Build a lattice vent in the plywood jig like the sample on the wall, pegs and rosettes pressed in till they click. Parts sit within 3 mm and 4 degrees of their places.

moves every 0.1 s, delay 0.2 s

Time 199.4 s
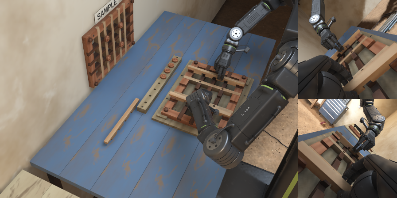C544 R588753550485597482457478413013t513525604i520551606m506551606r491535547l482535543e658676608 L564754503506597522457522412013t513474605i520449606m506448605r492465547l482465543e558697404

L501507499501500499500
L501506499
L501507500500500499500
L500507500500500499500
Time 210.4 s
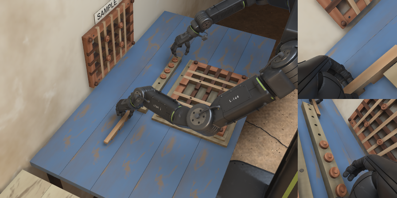C544 R543749589500600500401500487039t513513605i520565605m506566605r492534555l482534549e633674606 L478765500500600500589500455015t513477604i520450605m505450605r492467555l482467550e549701436

R491500506 L501492500r500500498l500500498
R485503510 L501484499m499508496r500500498l500500498
R483509512 L501475500r500500498l500500498
R486515510e481507490 L504465500500501500500
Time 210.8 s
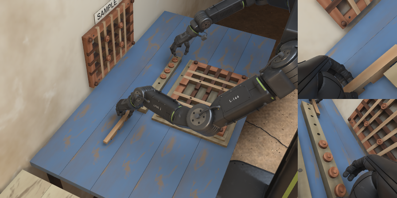C544 R542749589500600500401500487039t513513605i520565605m506566605r492534555l482534549e632674605 L478764500500600500589500455013t513476604i520450605m506450606r492467552l483467547e549701435

R493517506e486507492 L509453502500504501500i498509497r500500498l500500498
R498513502501500501500 L524452506500510501500
L544461511501519503500
L561475516502527503500r500499498l500499499
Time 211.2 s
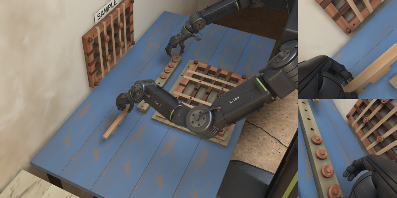C544 R537753593501600500401501486039t513513605i520565605m506566605r492534555l482534549e626676603 L479754500499600500589501454013t513476605i520451605m505450605r492467550l482467545e548698431

L570488519502532503500
L573496520502533503500e508499478
L572500520503533503500e507499482
L568500519503530502500m500507497r499499499l500499499
